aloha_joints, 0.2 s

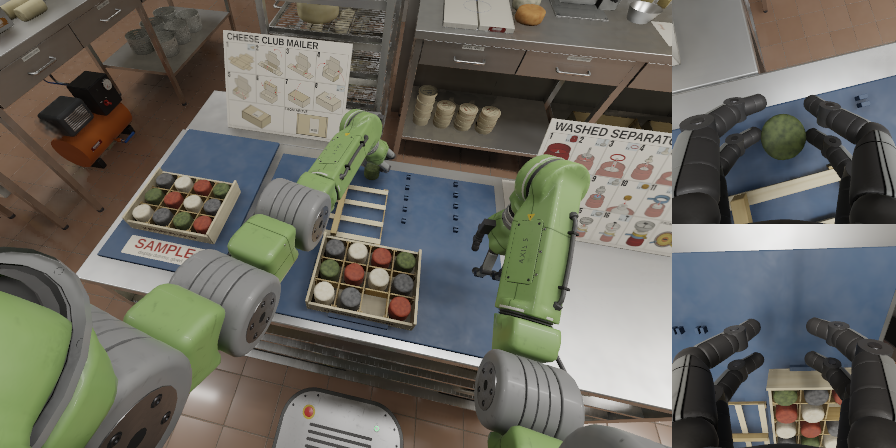R joints 6 -21 85 50 119 149 -67, 482 -242 128, 0 0 -100, -100 0 0, 41, tips 19 -29 146, 18 29 147, -18 29 147, -18 -29 147. L joints -12 48 18 20 19 -62 102, 796 41 70, 52 -14 -84, -27 -96 0, 33, tips 19 25 146, 18 -24 146, -18 -30 147, -18 30 147. Torso joints 766. Base. Head 12 56. Camera 105 14 741, 54 12 -83, 21 -98 0
[-0.204, 0.834, 0.315, 0.344, 0.335, -1.079, 1.776, 0.26, 0.019, 0.025, 0.146, 0.018, -0.024, 0.146, -0.018, -0.030, 0.147, -0.018, 0.030, 0.147, 0.111, -0.373, 1.485, 0.864, 2.083, 2.595, -1.166, 0.33, 0.019, -0.029, 0.146, 0.018, 0.029, 0.147, -0.018, 0.029, 0.147, -0.018, -0.029, 0.147, 0.766, 0.000, 0.000, 0.000, 0.208, 0.977]

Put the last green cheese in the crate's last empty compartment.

[-0.206, 0.753, 0.469, 0.376, 0.371, -1.203, 1.824, 0.29, 0.019, 0.027, 0.147, 0.018, -0.027, 0.147, -0.018, -0.025, 0.146, -0.018, 0.025, 0.146, 0.111, -0.376, 1.487, 0.866, 2.083, 2.595, -1.166, 0.33, 0.019, -0.029, 0.146, 0.018, 0.029, 0.146, -0.018, 0.029, 0.147, -0.018, -0.029, 0.147, 0.766, 0.000, 0.000, 0.000, 0.211, 0.977]
